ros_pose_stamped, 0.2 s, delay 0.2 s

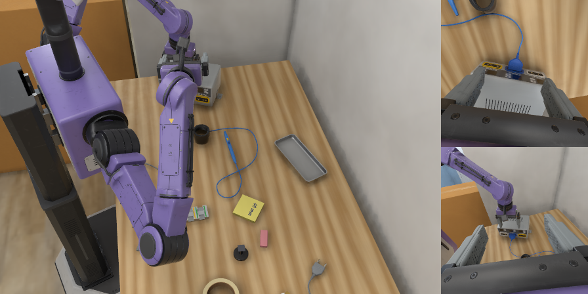R 313 -172 459, 50 81 -31, 86 -50 7, 94. L 418 89 180, 0 -2 -100, -74 68 -1, 94. Base. Camera -72 -1009 1180, 33 56 -76, 87 -50 1
right_pose: {position: {x: 0.3134, y: -0.1720, z: 0.4588}, orientation: {x: -0.689, y: -0.423, z: -0.524, w: 0.268}}
right_gripper: {position: 0.0940}
left_pose: {position: {x: 0.4179, y: 0.0890, z: 0.1799}, orientation: {x: 0.402, y: -0.916, z: 0.009, w: 0.005}}
left_gripper: {position: 0.0940}
base: {forward: 0.0000, left: 0.0000, turn_left: 0.000}

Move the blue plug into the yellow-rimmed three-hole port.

right_pose: {position: {x: 0.3133, y: -0.1713, z: 0.4589}, orientation: {x: -0.689, y: -0.423, z: -0.524, w: 0.268}}
left_pose: {position: {x: 0.4172, y: 0.0912, z: 0.1695}, orientation: {x: 0.397, y: -0.918, z: 0.002, w: 0.001}}
base: {forward: 0.0000, left: 0.0000, turn_left: 0.001}
